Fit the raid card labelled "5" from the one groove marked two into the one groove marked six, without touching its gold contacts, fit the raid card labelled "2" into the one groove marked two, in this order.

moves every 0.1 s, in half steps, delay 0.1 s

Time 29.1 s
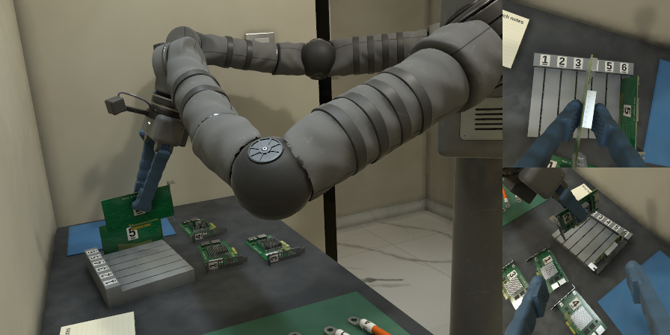C514 R453536492486572432402498518093e543503551 L446562443463592487456495589011e504531380

L517562477
L509552489
L503540497
L501524499
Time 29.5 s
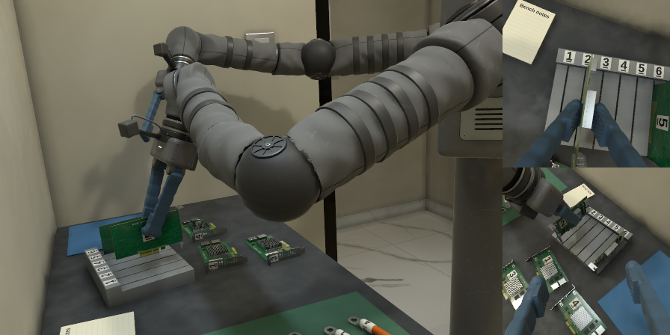C514 R453536492486572432402498518093e543503551 L449571439464591480451500587011e505533378

L500512500
hold
hold
hold
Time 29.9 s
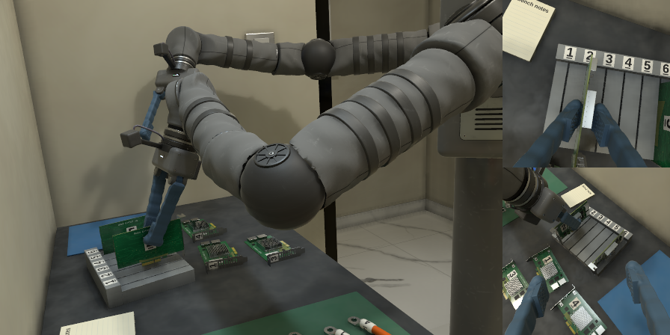C514 R453536492486572432402498518093e543503551 L449574439464591480451500587011e506535378

L499504501
L499508501499500501500
L499512501
L499512501
L500510500
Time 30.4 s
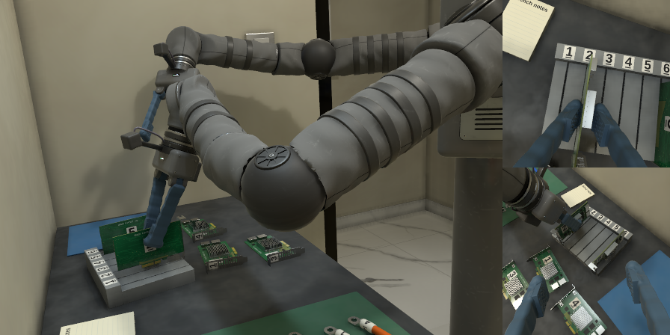C514 R453536492486572432402498518093e543503551 L449575439463591479451500587011e506536379

L500508500
L500508500
L500508500
hold
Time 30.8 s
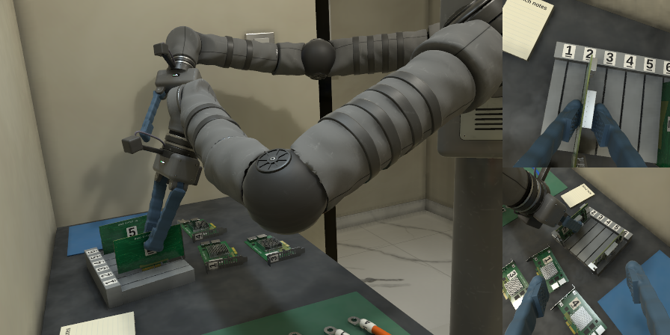C514 R453536492486572432402498518093e543503551 L449576439463591479451500587011e507537379

L500504500
hold
hold
hold
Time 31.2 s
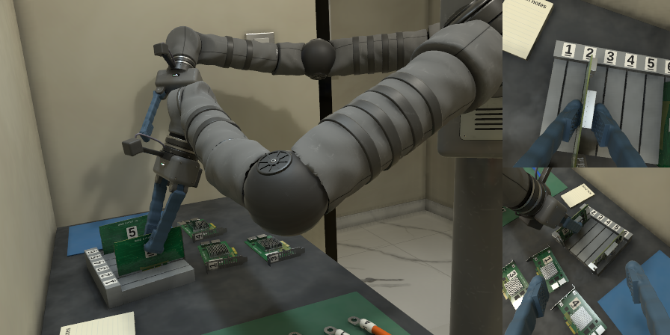C514 R453536492486572432402498518093e543503551 L449577439463591479451500587011e507537379

L500504500
L500508500
L500512500
L500510500
L501508501
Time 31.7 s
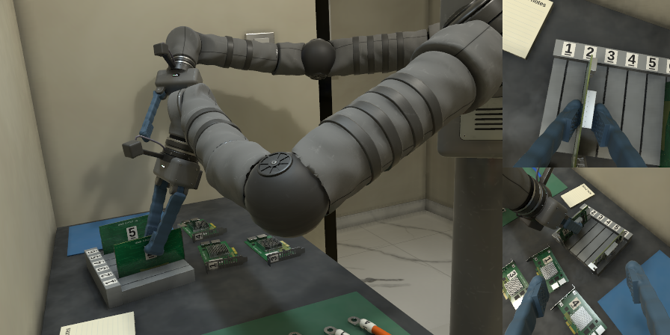C514 R453536492486572432402498518093e543503551 L449578439463591479451500587011e507538379

L501506501
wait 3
L500504500500500500523
hold
hold
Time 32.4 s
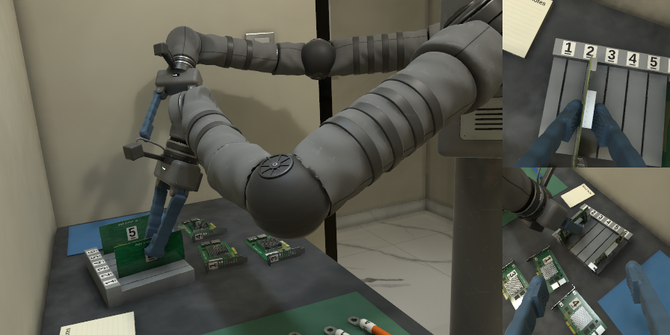C514 R453536492486572432402498518093e543503551 L449579439463590479451500587011e507538379

hold
hold
hold
L500496500500500500506
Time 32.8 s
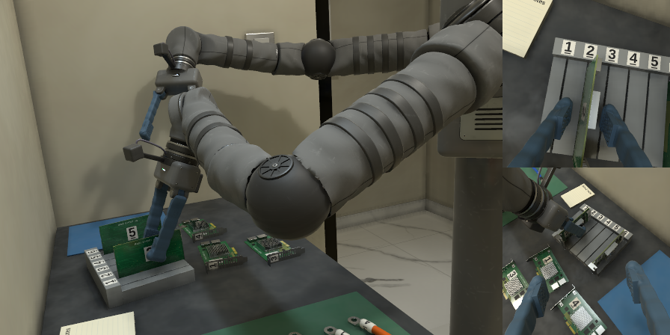C514 R453536492486572432402498518093e543503551 L449580439463590479451500587034e507538379

L500488500
L500474500500500500505
L500456500
L501436501500500500517
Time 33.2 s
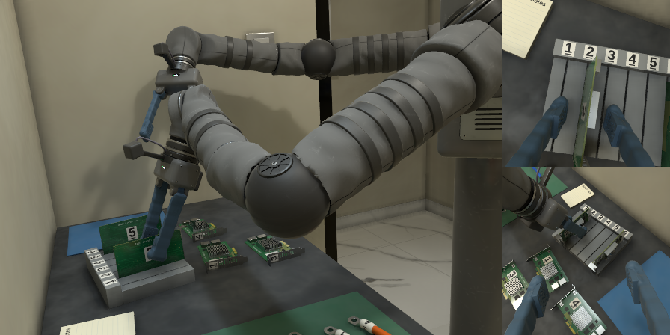C514 R453536492486572432402498518093e543503551 L449577439463590479451500587045e506536379

L503420503
L507408505499500499519e472424496
L511402506e472406493
L515402508e474396492
